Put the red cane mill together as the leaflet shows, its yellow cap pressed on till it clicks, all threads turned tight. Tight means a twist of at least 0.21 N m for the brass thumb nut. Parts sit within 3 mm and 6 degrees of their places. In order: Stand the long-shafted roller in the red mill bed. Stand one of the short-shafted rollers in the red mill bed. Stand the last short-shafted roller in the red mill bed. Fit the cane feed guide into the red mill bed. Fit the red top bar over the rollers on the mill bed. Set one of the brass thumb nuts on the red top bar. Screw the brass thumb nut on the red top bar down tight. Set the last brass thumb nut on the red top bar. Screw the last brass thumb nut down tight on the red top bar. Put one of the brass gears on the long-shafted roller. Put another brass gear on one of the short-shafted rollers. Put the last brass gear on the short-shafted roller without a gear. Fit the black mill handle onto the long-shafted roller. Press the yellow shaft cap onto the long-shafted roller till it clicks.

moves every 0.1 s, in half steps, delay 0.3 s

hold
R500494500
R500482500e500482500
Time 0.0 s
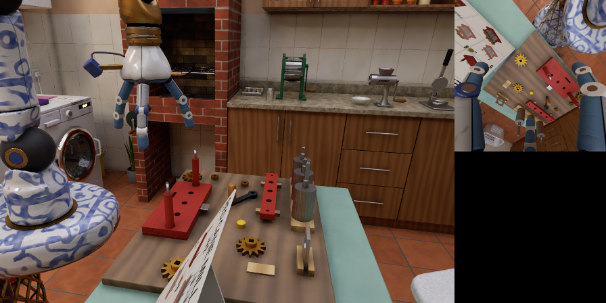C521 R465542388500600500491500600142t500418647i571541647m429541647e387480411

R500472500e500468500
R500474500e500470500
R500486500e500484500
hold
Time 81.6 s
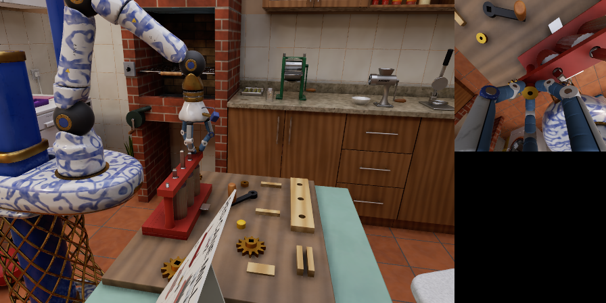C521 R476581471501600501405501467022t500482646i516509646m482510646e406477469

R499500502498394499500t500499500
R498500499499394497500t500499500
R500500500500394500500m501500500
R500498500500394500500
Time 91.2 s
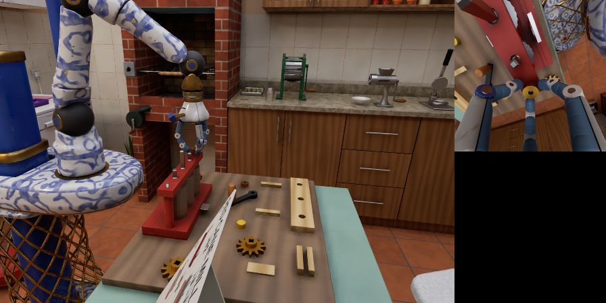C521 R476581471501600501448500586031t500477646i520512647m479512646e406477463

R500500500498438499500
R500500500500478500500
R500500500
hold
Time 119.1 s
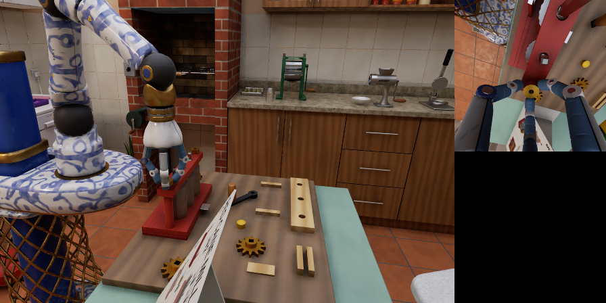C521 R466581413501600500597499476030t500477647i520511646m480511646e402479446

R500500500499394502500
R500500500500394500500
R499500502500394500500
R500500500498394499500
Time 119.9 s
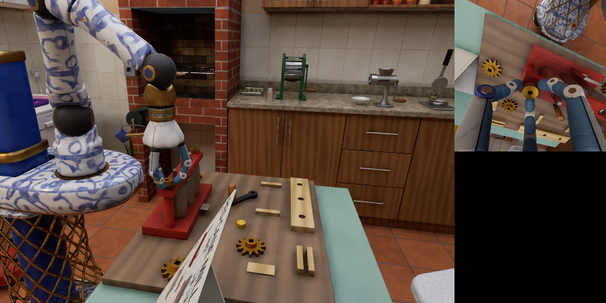C521 R466581413501600500519500598031t500476647i521512646m479511647e398480441

R500500500500440500500
R500500500500480500500
hold
hold
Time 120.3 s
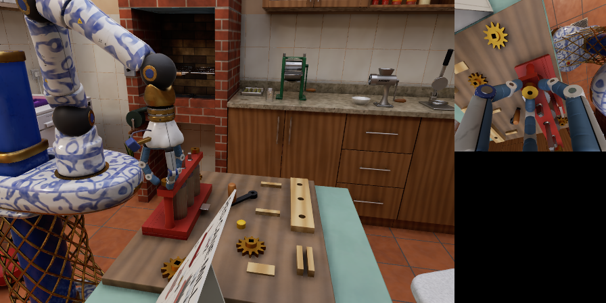C521 R466581413501600501443500582032t500476647i521512646m479512647e396482435

R500500500498502499500t500505500i497498500m504497500
R500498500500506500500
R500498500500516500500t500505500i497498500m504497500
R500500500500532500500t500500499i496498501m501500500
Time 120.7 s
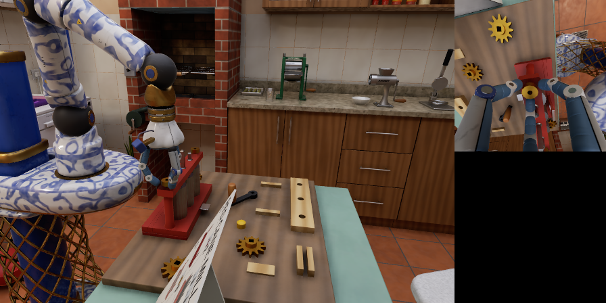C521 R466581413501600501436500577032t500476647i521512646m479512647e395483434

R500500500500562500500t500499500
R500500500500592500500i498499500
R500500500500604500500t500507498i493497496m508495496
R500498500502604501500t500513495i486493492m515490492
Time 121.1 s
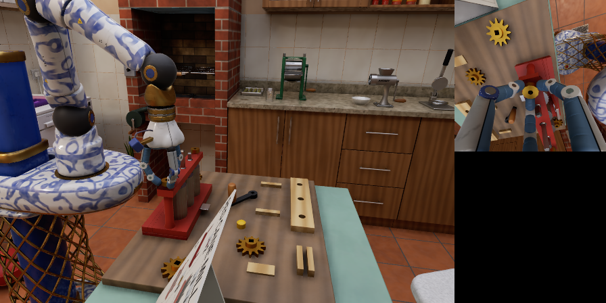C521 R466581413501600500447500585025t500480647i518510647m482511647e396482436

R501498498503604499500t500516492i480490488m520487488
R501498498501606498500i481490489
R500498500500606500500t500514493
R500498500500606500500e506498509
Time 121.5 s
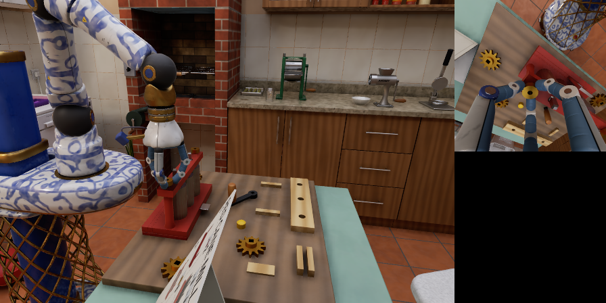C521 R466581413501600500518500598022t500482646i517508647m483511647e399480441

R501498498500606500500
R501498498502606501500i481491489m517486490
R501498498502606501500
R501498498500606500500
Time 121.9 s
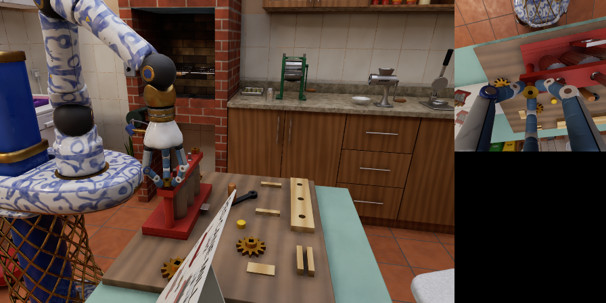C521 R466581413501600500583499556021t500482646i517508646m485512646e400480444

R498498499500604500500
R498498499501606498500
R499498497501606498500
R498498499500606500500
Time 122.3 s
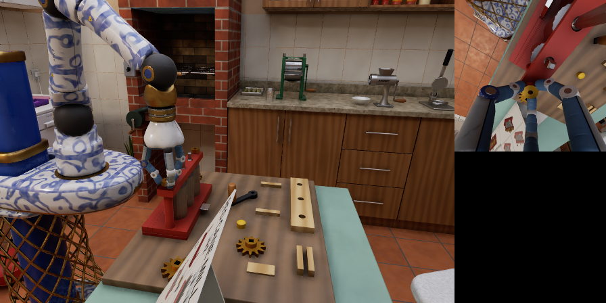C521 R466581413501600500598500479021t500482646i517508646m485512646e402479446

R498498499502606501500i480492489m515486489
R498498499502606501500
R498498499500606500500
R498498499500604500500
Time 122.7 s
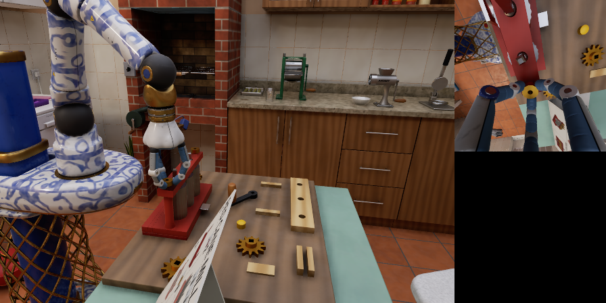C521 R466581413501600500552500415021t500482646i517508646m485511646e404479449

R498498499500604500500e499500502
R498498499500606500500
R498496499500606500500
R500496500501606498500
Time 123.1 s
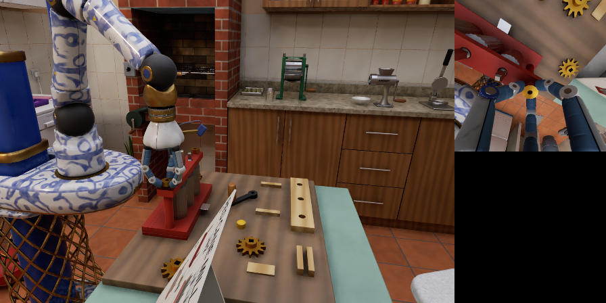C521 R466581413501600500476501403021t500482646i517508646m485511646e405479450

R500498500501606498500
R499496502502606501500i483491490m517487490
R500496500502606501500
R500498500500598500500
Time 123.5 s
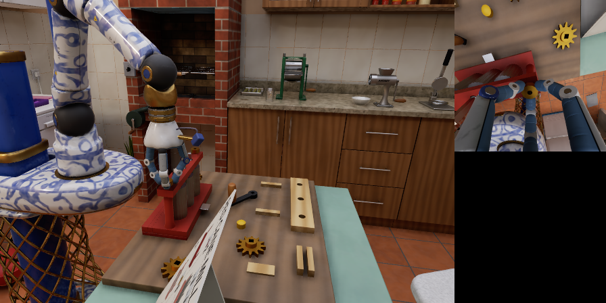C521 R466581413501600500413501450021t500482646i516508646m484510646e405479451

R500496500500560500500
R500496500500522500500
hold
hold
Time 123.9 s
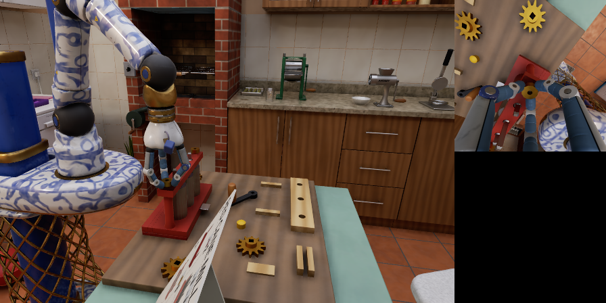C521 R466581413501600501403501526021t500482646i516508646m484511646e407479453

hold
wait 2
R500494500
hold
hold
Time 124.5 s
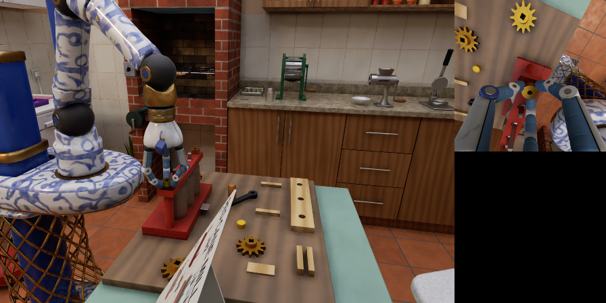C521 R466581413501600501406501535021t500482646i516508646m484511646e407479453

R500494500500490500500t500511495i487493493m514490492
R500494500500474500500t500504499i496497498m505496498
R500494500500442500500t500499500i501500500m500501500
R500496500498410499500t500499500i501500500m499501500
R500498500498396499500t500498499i501500499m499501499
R499500502499394502500t500498499i502501499m499501499
